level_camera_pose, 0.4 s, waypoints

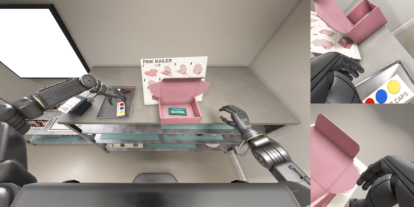R 320 419 267, -20 64 74, -17 -76 62, 24, tips 13 21 105, 17 58 105, 3 58 106, -11 58 103, -23 60 92. L -233 509 406, 5 100 1, -98 5 -20, 68, tips 12 1 104, 18 -80 106, 3 -79 105, -11 -80 102, -23 -80 90. Base. Head 0 52. Camera 1452, 0 79 62, 100 0 0
R580605317480564574483424562024t500500500i500500500m500500500r500500500l500500500 L442627351505600501402505480068t500500500i500500500m500500500r500500500l500500500 B500500500 E500500

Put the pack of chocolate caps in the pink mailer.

R580605317480564574483424562023t501501499i500499500m500499499l500499500 L442643352505600501402505480068
